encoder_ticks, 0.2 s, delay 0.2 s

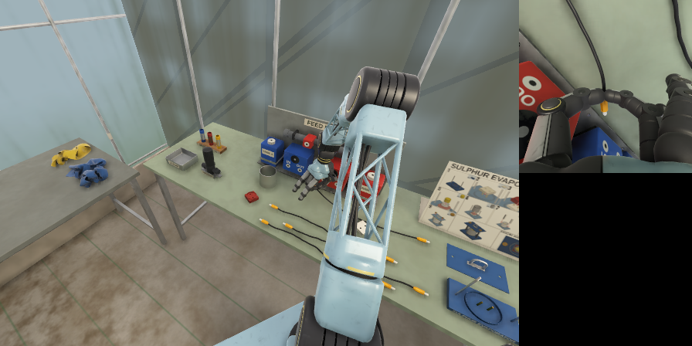R joints 42 45 9 96 -8 41 -118, 638 -407 911, 0 2 -100, 2 100 2, 0, tips 0 -13 160, 30 107 170, 0 7 163, -30 107 170. Torso joints 544. Base. Head -23 41. Camera 18 170 1704, 70 -30 -65, -39 -92 0
2528,2554,2153,3136,1958,2515,701,0,0,-13,160,30,107,170,0,7,163,-30,107,170,544,0,0,2048,1785,2513

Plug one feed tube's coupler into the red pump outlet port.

2515,2510,2108,3181,2013,2492,807,0,0,12,141,30,98,175,0,-30,129,-30,98,175,544,0,0,2048,1786,2513
